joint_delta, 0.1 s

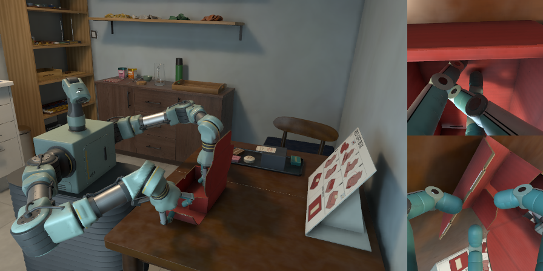R joints 92 54 -73 100 144 -89 -9, 502 -174 63, 9 64 -76, 9 76 65, 41, tips 0 -24 129, 27 15 133, -26 16 133. L joints 109 19 -99 79 -108 110 44, 547 81 26, 0 0 -100, 93 36 0, 30, tips 0 -34 130, 12 -12 155, -16 -8 156. Torso joints 64. Base. Camera 793 -962 620, -24 91 -34, 96 27 4

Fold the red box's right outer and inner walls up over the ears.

R517470492497491501531501t500498503i500500500m500500500 L484504498511493486514511t500500500i511492502m497498501 B500500500
